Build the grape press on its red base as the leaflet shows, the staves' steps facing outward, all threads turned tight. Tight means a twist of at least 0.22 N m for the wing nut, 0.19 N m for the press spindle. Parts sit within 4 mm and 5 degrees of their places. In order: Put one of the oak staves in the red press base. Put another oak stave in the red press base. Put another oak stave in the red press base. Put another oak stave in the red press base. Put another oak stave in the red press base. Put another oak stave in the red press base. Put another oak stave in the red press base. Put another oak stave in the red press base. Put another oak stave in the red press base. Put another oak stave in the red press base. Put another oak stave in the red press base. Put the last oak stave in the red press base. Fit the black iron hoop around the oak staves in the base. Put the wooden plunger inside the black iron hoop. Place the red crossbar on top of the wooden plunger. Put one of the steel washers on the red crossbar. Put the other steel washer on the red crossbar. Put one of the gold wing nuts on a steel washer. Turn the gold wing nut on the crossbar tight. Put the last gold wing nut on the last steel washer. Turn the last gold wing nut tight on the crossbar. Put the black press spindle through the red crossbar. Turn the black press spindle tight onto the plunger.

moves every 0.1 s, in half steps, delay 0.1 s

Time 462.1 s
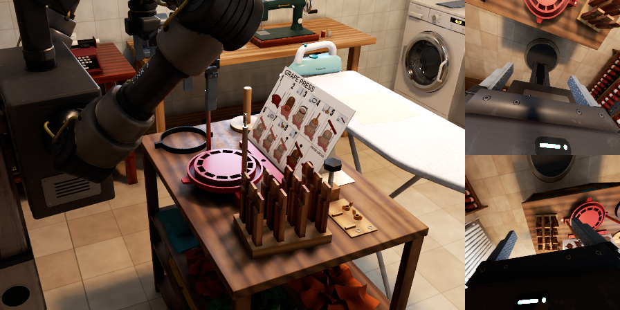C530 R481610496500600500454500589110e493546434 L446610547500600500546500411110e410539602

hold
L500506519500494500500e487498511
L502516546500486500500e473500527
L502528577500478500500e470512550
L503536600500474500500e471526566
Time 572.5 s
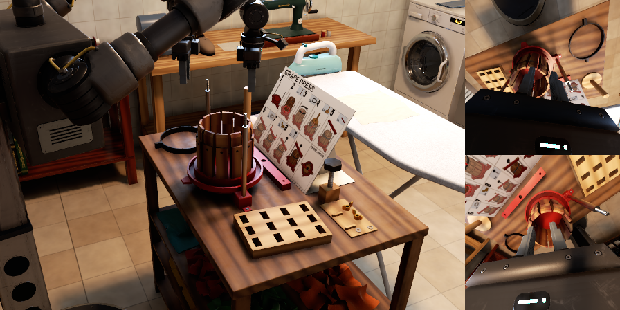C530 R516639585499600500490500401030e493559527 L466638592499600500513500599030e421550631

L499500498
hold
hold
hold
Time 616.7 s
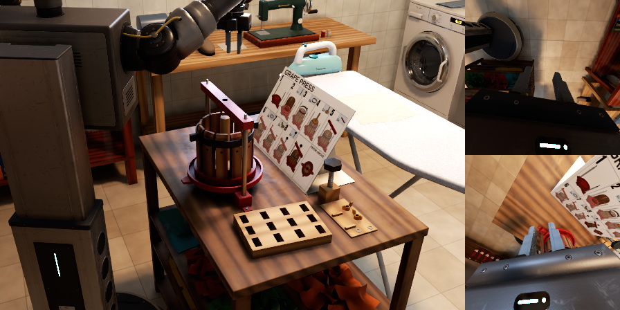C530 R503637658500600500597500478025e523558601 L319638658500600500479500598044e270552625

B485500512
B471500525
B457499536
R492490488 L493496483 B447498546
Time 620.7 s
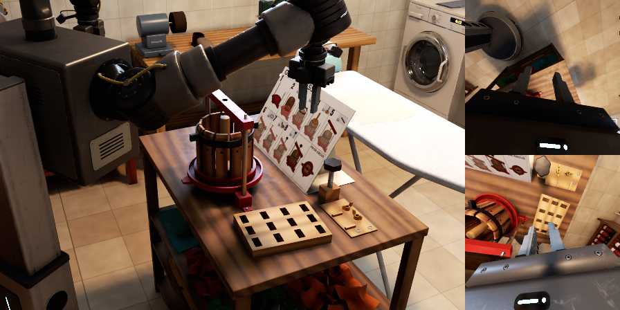C530 R551639541500600500574500433025e540559481 L389638631500600500529500596044e330552625

R565598475
R571606471
R571608471
R569606472e520576498
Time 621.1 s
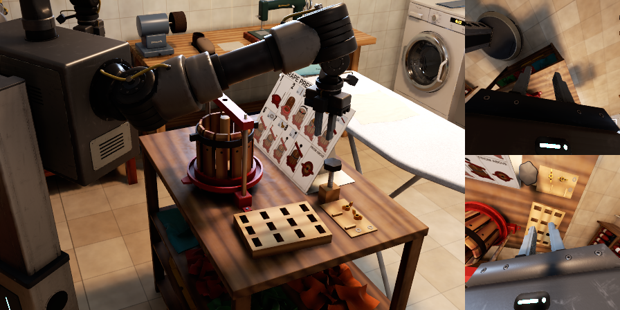C530 R563658536499600500574500433025e545571481 L389638631500600500529500596044e330552625

R569606472e518584505
R569606474e514586506
R571608473e509584516
R569606474e503586524
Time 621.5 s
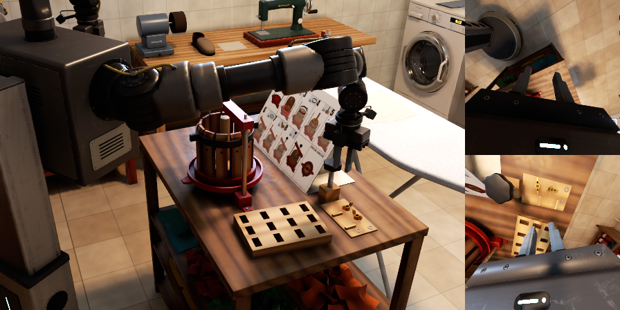C530 R577679531499600500574500433025e548587482 L389638631500600500529500596044e330552625

R567606474
R567606472
R565602475
R551592482
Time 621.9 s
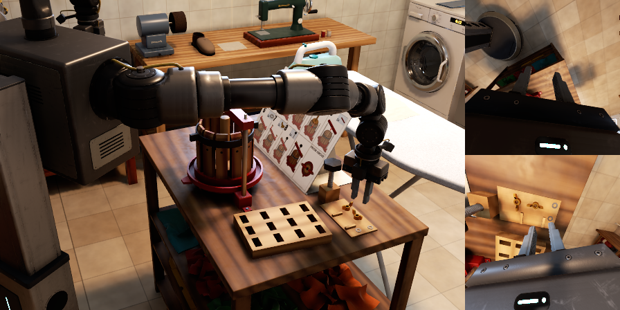C530 R591701525499600500574500433025e548604490 L389638631500600500529500596044e330552625

R534576489
R516546497
hold
hold
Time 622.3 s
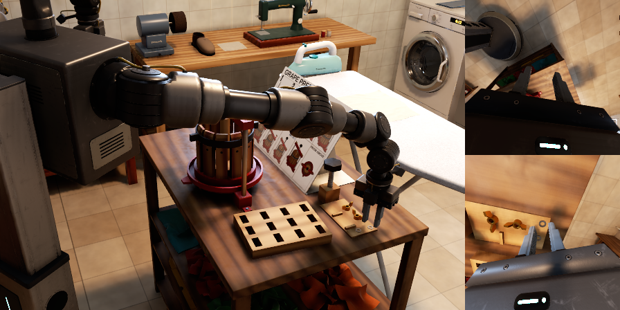C530 R598717522499600500574500433025e542621501 L389638631500600500529500596044e330552625

hold
hold
hold
hold
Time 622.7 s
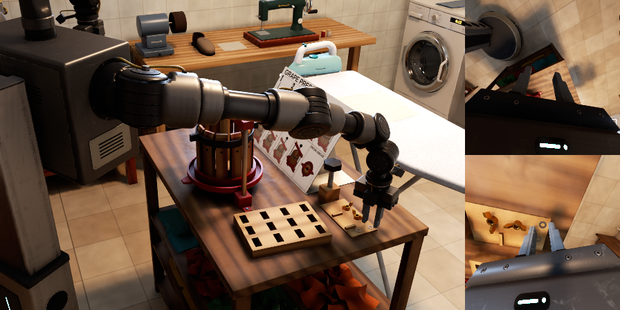C530 R598717522500600500574500433025e542621501 L389638631500600500529500596044e330552625

R503500501
hold
hold
R500500500
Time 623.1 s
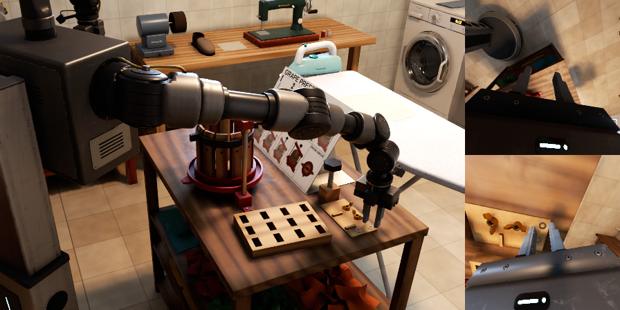C530 R599717522500600500574500433025e542622502 L389638631500600500529500596044e330552625

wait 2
R500508500
R500516500498500501500
R500520500
R500518500
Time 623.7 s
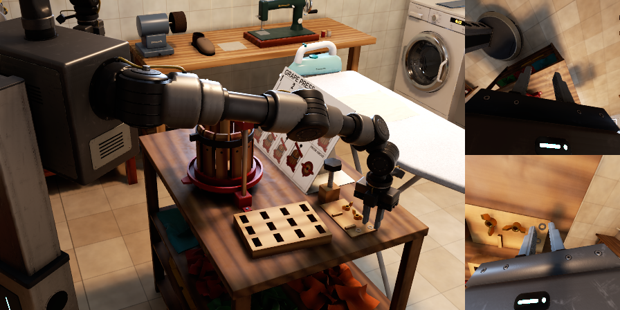C530 R599718522500600500574500433025e541624503 L389638631500600500529500596044e330552625

hold
R499504498500500500488
hold
hold
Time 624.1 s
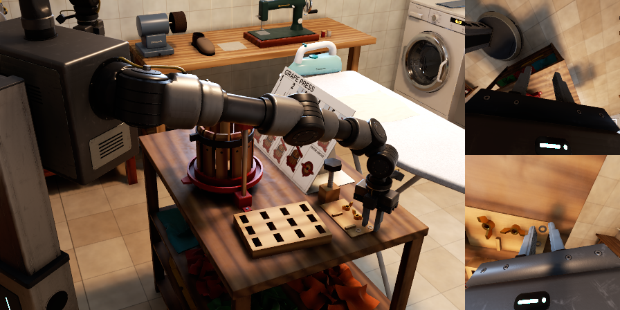C530 R599720522500600500574500433025e540627505 L389638631500600500529500596044e330552625

hold
R500498500
R499474498
R500442500
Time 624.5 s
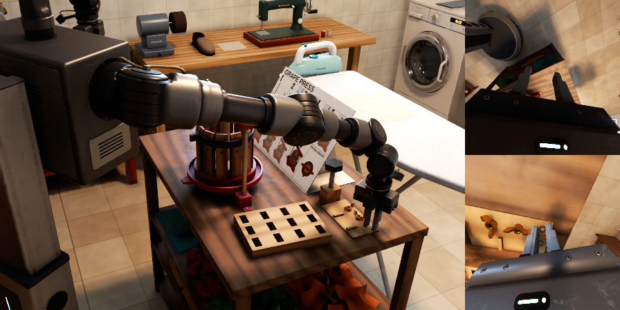C530 R599720522500600500574500433015e540627505 L389638631500600500529500596044e330552625

R493418504
R478412516
R452416534
R429426552
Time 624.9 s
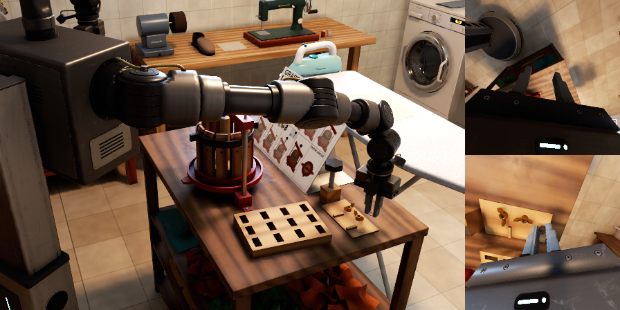C530 R597706523500600500574500433015e546611497 L389638631500600500529500596044e330552625

R414434565
R409440569
R407444570
R405444570e497462516
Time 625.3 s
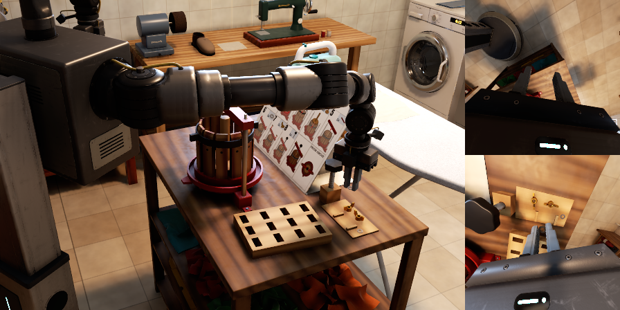C530 R582692535500600500574499433015e548599490 L389638631500600500529500596044e330552625

R405444570e492462528
R406444572e486452542
R406444572e482454550
R406444572e477446553
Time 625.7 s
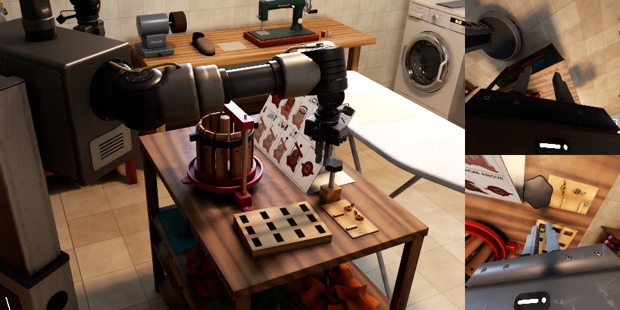C530 R563681549500600500574499433015e546591495 L389638631500600500529500596044e330552625

R407446570e473448555
R407444570e467446561
R407444570e461448563
R407444570e457452564
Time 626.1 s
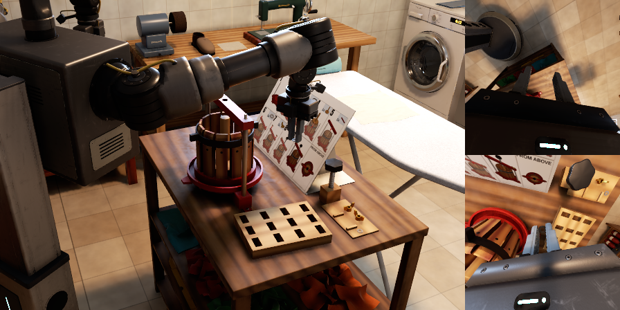C530 R544669564500600500574500433015e541580507 L389638631500600500529500596044e330552625

R409444569e449446565
R407444570e444448566
R407446572e440458568
R407448572e437466566
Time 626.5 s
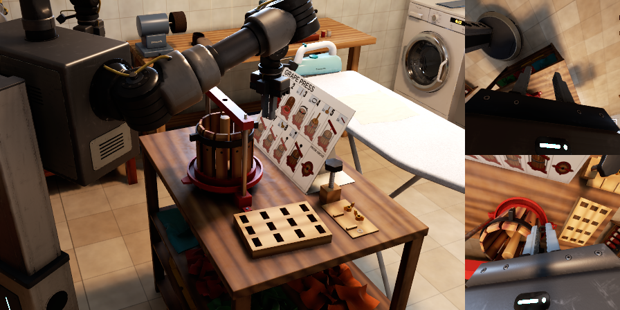C530 R525658578500600499574500433015e531570520 L389638631500600500529500596044e330552625

R407452576e423460569
R407458576e417466569
R405462579502500499500e413476568
R404466581
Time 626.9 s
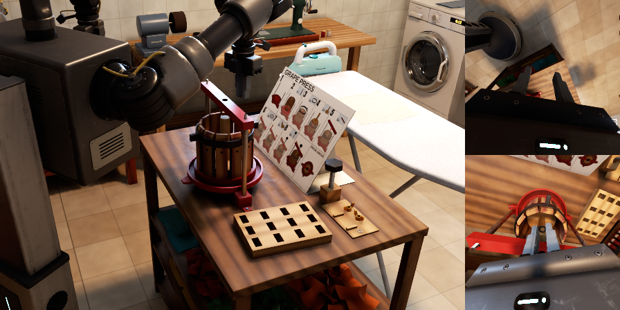C530 R506648593500600499574500433015e516562535 L389638631500600500529500596044e330552625

R407470582
R412474579
R429490560
R456508539
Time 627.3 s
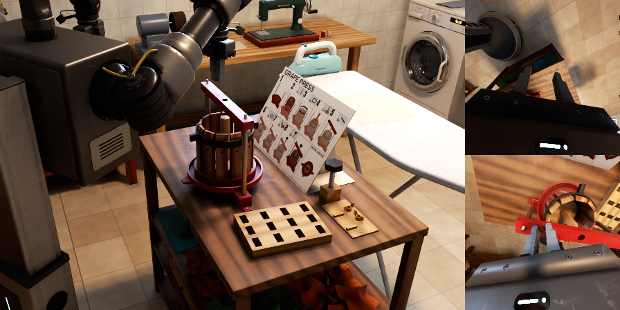C530 R487642610500600499574500433015e496561549 L389638631500600500529500596044e330552625

R482512516
hold
R502500499
hold
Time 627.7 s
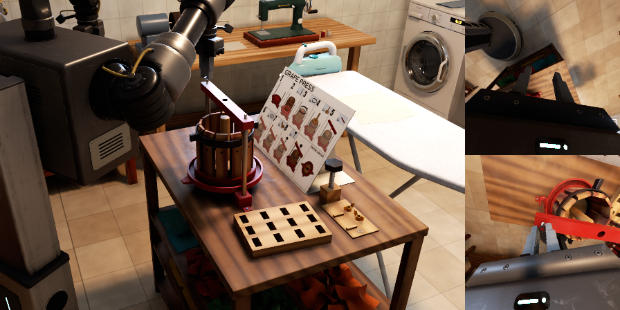C530 R481643615500600500574500433015e488563553 L389638631500600500529500596044e330552625

hold
R501504502
R504510501
R504514501
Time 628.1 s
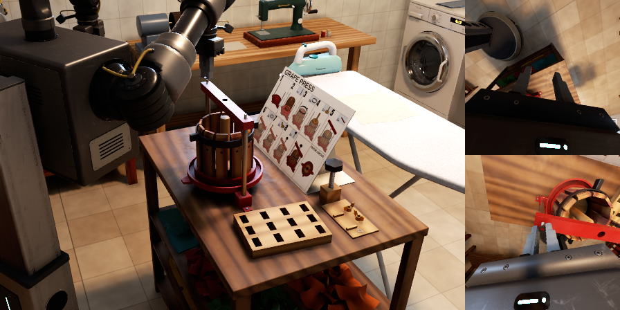C530 R481643615500600500574500433015e488564553 L389638631500600500529500596044e330552625

R504512499
hold
hold
R498500501
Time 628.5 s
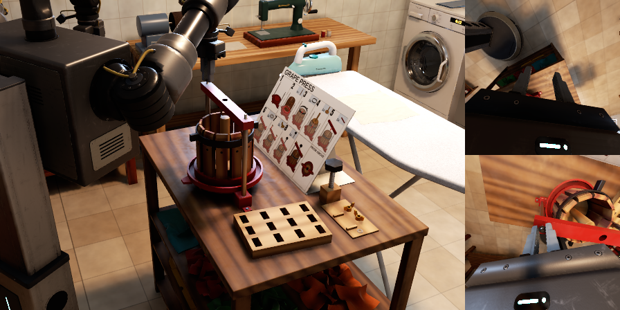C530 R482646615500600500574500433015e489565554 L389638631500600500529500596044e330552625

hold
hold
R502500499
R501500497
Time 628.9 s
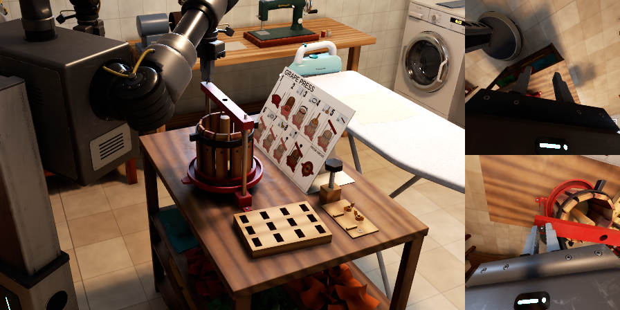C530 R482646615500600500574500433015e489565554 L389638631500600500529500596044e330552625

hold
hold
hold
R500508500
R500514500
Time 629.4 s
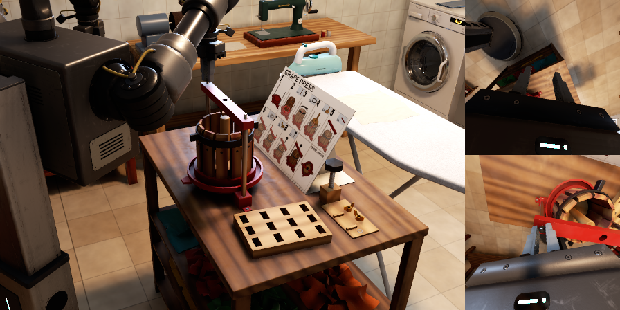C530 R482646615500600500574500433015e489565553 L389638631500600500529500596044e330552625

R500512500
R500506500500500500507
hold
R499500498
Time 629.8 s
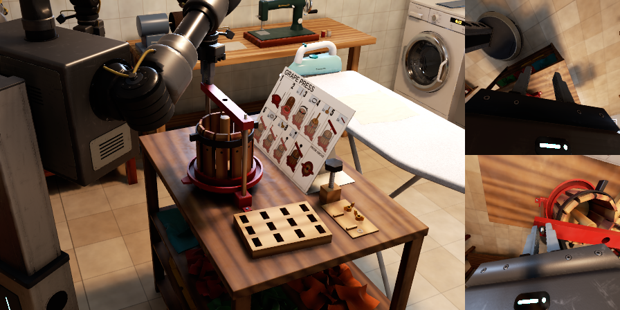C530 R482648615500600500574500433017e490566554 L389638631500600500529500596044e330552625

hold
R502494499
R503472501500502500500
R506450500500504500500
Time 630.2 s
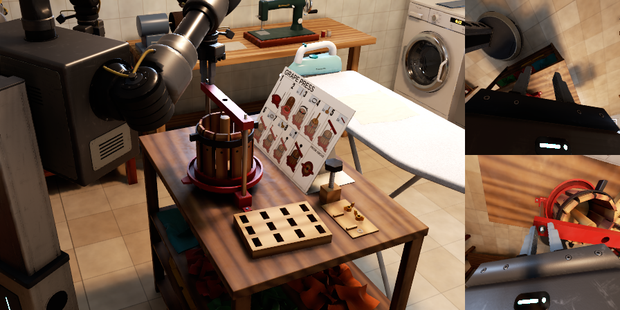C530 R482647615500600500574500433022e490566554 L389638631500600500529500596044e330552625

R523456486500512500500e505462482
R542480466500518500500e538468469
R565512441500524500500e581486451
R579532424500528500500
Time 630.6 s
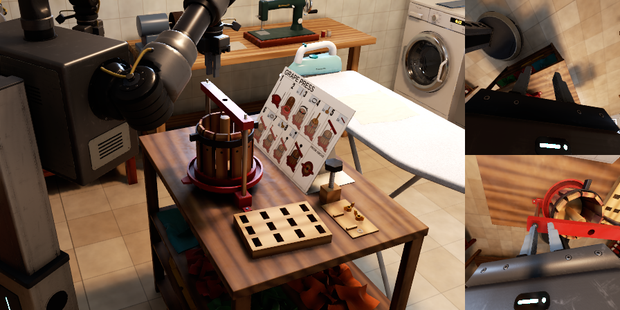C530 R487640611500600500568500426022e492560550 L389638631500600500529500596044e330552625

R586542414501530502500
R583542412501530502500
R579542412500528500500
R577542412497528499500
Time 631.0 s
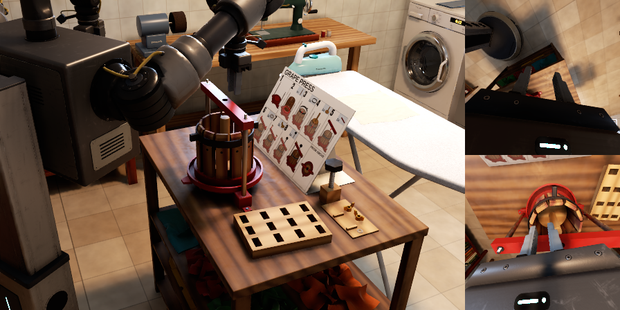C530 R504649594500600501551501414022e513562537 L389638631500600500529500596044e330552625

R581542413498528501500e574522424
R582542415500528500500e567522422
R584546414500530500500e563526421
R582548415500530500500
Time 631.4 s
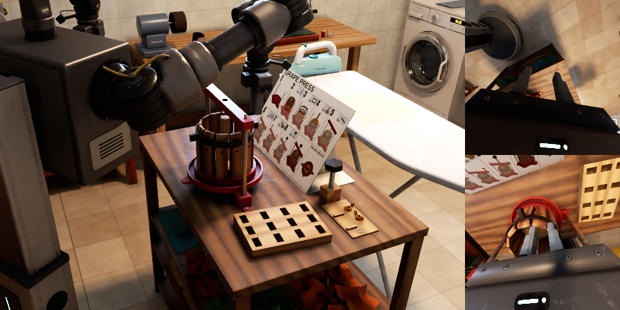C530 R521657577500600500533500406022e529567521 L389638631500600500529500596044e330552625

R582552421498528501500
R581558424498528501500
R582562430499530498500
R583566431499530498500
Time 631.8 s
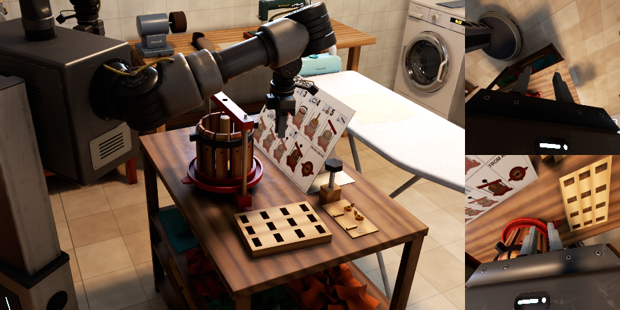C530 R537669561499600500513500401022e540574506 L389638631500600500529500596044e330552625

R584566433500528500500
R582568434500528500500
R582568434499530498500
R580568435499528498500
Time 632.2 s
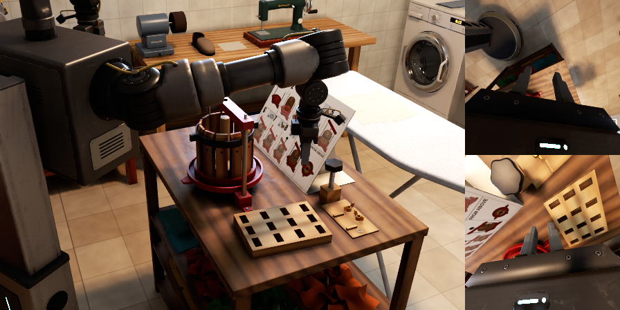C530 R554682547499600500492500400022e546584494 L389638631500600500529500596044e330552625

R582568434500528500500
R584568433502530499500e510562459
R582568436501530497500e509560468
R579568433499528498500e504556480
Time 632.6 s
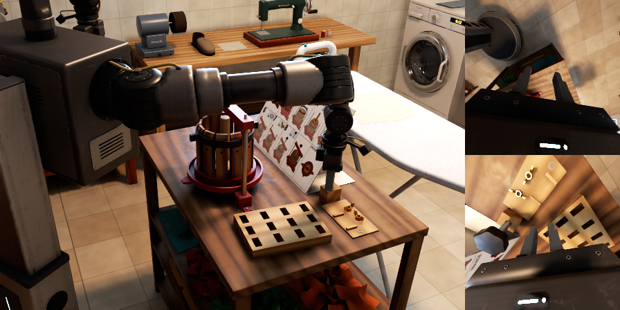C530 R571696534499600500472500404022e548595486 L389638631500600500529500596044e330552625

R580566435499528498500
R579568437499528498500
R563566453501522497500
R539558471502514499500
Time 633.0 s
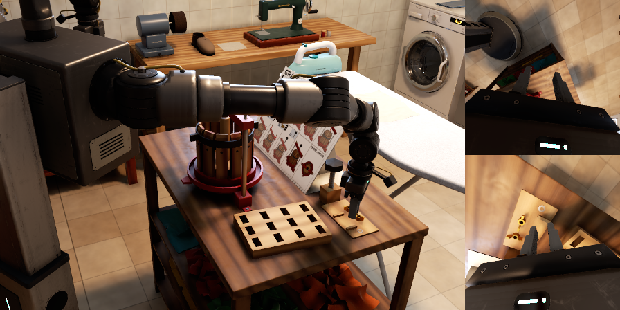C530 R587710521500600499454499411022e549607485 L389638631500600500529500596044e330552625

R517536488
hold
hold
hold
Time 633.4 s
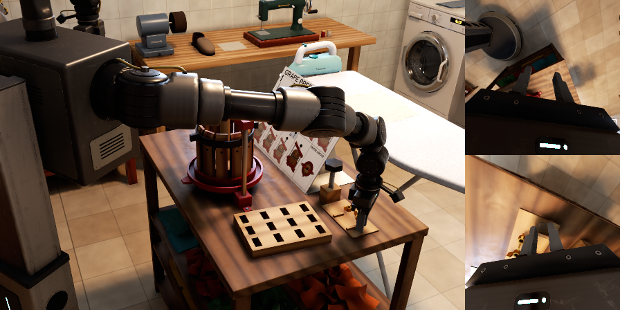C530 R590717518499600500450500413022e547614487 L389638631500600500529500596044e330552625

hold
hold
R500508500500522500500
R500514500500542500500
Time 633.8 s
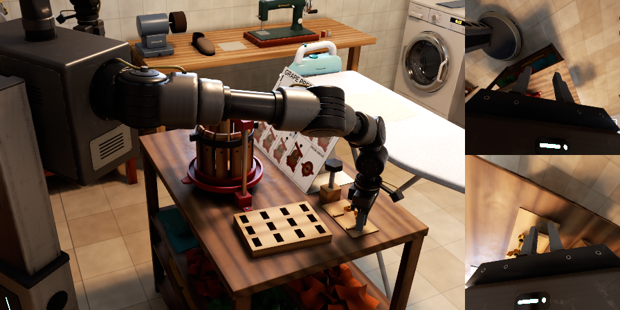C530 R590717518500600500449500414022e547613487 L389638631500600500529500596044e330552625

R499520498500536500500
R500518500
R500512500
R500504500499500498491
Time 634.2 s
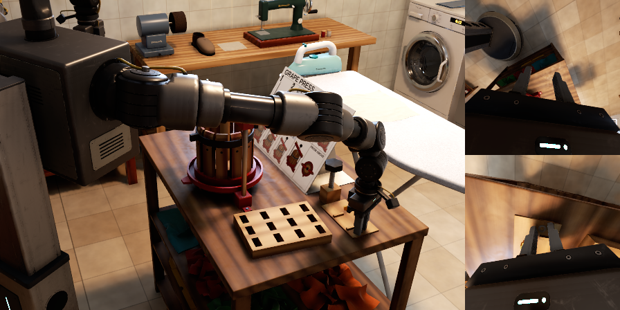C530 R590720518500600500433500426021e547617488 L389638631500600500529500596044e330552625

hold
hold
hold
R500500500
R500476500
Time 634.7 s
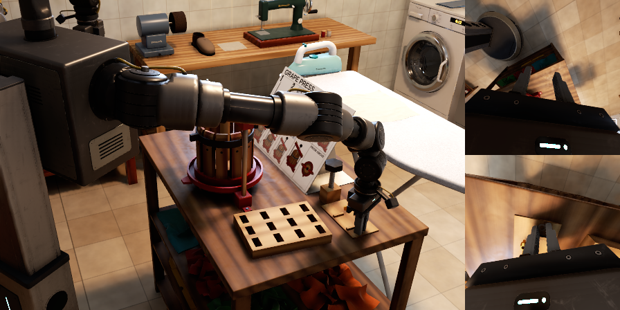C530 R590720518500600500433500426014e547617488 L389638631500600500529500596044e330552625

R500444500
R492418502
R481408506
R456410514e510436459
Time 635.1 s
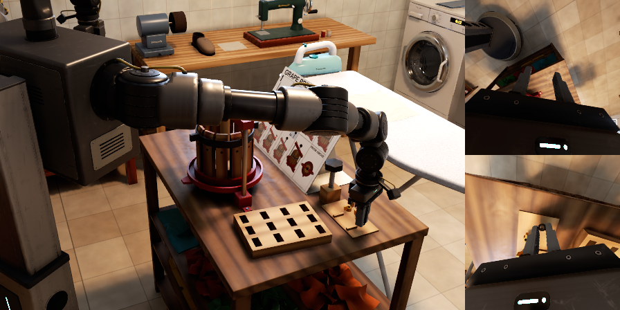C530 R590711518501600500433500426015e548610483 L389638631500600500529500596044e330552625

R432412524e507438458
R414416532
R408420534
R406424534499500503500e500458485
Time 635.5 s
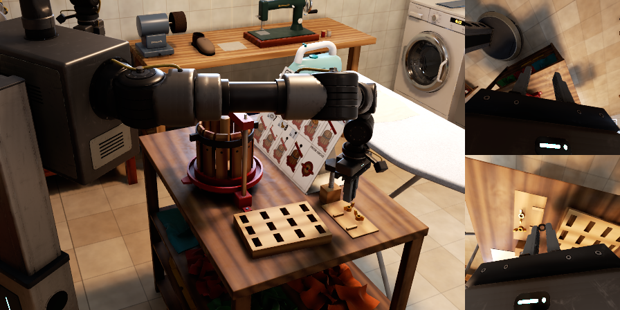C530 R578693523501600500433501426015e550598474 L389637631500600500529500596044e330552625

R404424535e496446501
R404424535e494438513
R402424535e492436520
R402422535e488434529
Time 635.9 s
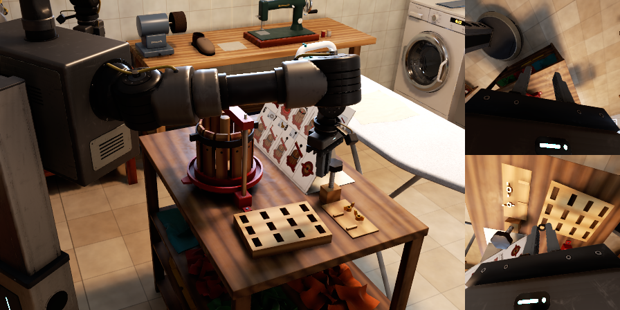C530 R559677529501600500433501426015e549588473 L389638631500600500529500596044e330552625

R402422535e485432532
R404424535e479424538
R402422535e475426541
R400422536e472428545
